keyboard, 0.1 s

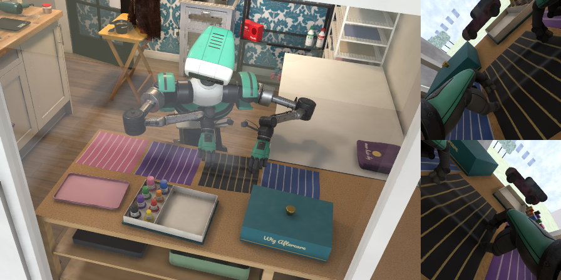R 74 1169 1423, -2 99 -13, 4 -13 -99, 30, tips 16 20 126, 24 65 125, 6 65 125, -10 40 66, -21 39 60. L 274 1170 1396, -2 99 -12, 30 12 95, 29, tips 15 -21 126, 24 -65 125, 7 -65 125, -10 -40 66, -22 -39 60. Base. Camera 1993, 4 59 81, 100 -7 0

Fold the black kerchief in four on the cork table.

R> a1 r2 s10 i1 x4 thumb -1 7 -1 L> a2 r1 s9 i1 x2 thumb 0 -5 -1
